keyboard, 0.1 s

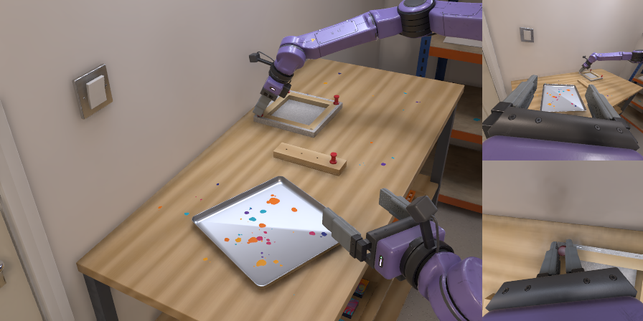R 18 778 1406, -46 88 12, 24 0 97, 16. L 150 519 617, -46 7 89, 89 5 46, 94. Base. Camera 819, -3 56 83, 100 5 0

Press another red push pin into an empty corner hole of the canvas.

R> z14
